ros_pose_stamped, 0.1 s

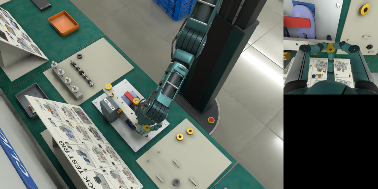R 507 131 91, 5 10 -99, 38 92 11, 21, tips 0 -19 151, 15 9 151, -18 10 152. Base. Camera 810 405 1051, -35 -37 -86, -76 65 3
pose: {position: {x: 0.5065, y: 0.1308, z: 0.0906}, orientation: {x: 0.194, y: 0.980, z: 0.052, w: 0.013}}
gripper: {position: 0.0214}
thumb: {thumb_x: 0.0000, thumb_y: -0.0191, thumb_z: 0.1511}
index: {index_x: 0.0151, index_y: 0.0087, index_z: 0.1511}
middle: {middle_x: -0.0177, middle_y: 0.0102, middle_z: 0.1516}
base: {forward: 0.0000, left: 0.0000, turn_left: 0.000}

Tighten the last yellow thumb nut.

pose: {position: {x: 0.5080, y: 0.1302, z: 0.0915}, orientation: {x: 0.428, y: 0.902, z: 0.048, w: 0.022}}
gripper: {position: 0.0064}
thumb: {thumb_x: 0.0000, thumb_y: 0.0062, thumb_z: 0.1364}
index: {index_x: -0.0159, index_y: -0.0097, index_z: 0.1271}
middle: {middle_x: 0.0162, middle_y: -0.0087, middle_z: 0.1266}
base: {forward: 0.0001, left: 0.0000, turn_left: 0.000}
